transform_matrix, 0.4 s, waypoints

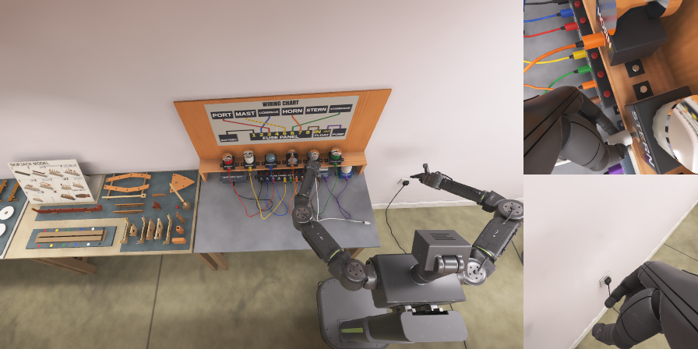R 613 -271 181, 43 47 -77, 34 -87 -34, 12, tips 12 22 105, 13 57 105, 6 37 62, -8 33 55, -18 33 50. L 710 262 156, 52 -59 -61, 1 -71 70, 3, tips 13 -28 104, 13 -50 105, 5 -37 56, -8 -35 50, -18 -34 45. Base. Camera -113 492 1538, 50 5 -87, -2 -100 -6
right matrix: 0.836 0.341 0.430 0.613 0.114 -0.875 0.471 -0.271 0.537 -0.344 -0.770 0.181; gripper: 0.012; thumb: 0.012 0.022 0.105; index: 0.013 0.057 0.105; middle: 0.006 0.037 0.062; ring: -0.008 0.033 0.055; little: -0.018 0.033 0.050
left matrix: 0.852 0.012 0.524 0.710 0.376 -0.711 -0.595 0.262 0.365 0.703 -0.610 0.156; gripper: 0.003; thumb: 0.013 -0.028 0.104; index: 0.013 -0.050 0.105; middle: 0.005 -0.037 0.056; ring: -0.008 -0.035 0.050; little: -0.018 -0.034 0.045
base: 0.000 0.000 0.000

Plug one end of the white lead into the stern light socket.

right matrix: 0.836 0.341 0.431 0.613 0.114 -0.875 0.471 -0.271 0.537 -0.344 -0.770 0.181; index: 0.013 0.056 0.105
left matrix: 0.850 0.012 0.526 0.713 0.377 -0.711 -0.594 0.259 0.367 0.703 -0.609 0.159; gripper: 0.000; thumb: 0.016 -0.052 0.093; index: 0.018 -0.025 0.093; middle: 0.005 -0.037 0.054; ring: -0.008 -0.036 0.048; little: -0.018 -0.035 0.044
